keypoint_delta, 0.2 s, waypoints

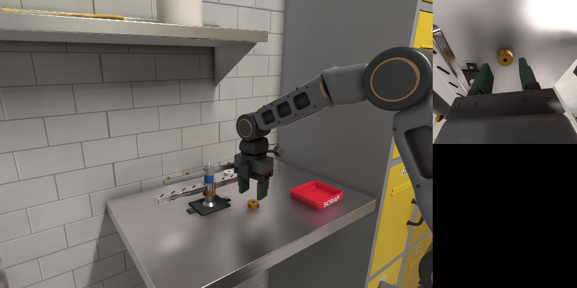R 101 344 692, 2 100 3, 74 0 -68, 50. Base. Camera 400, 0 29 96, 100 1 0

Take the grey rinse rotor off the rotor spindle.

R487477497539498520495498488 B500500500
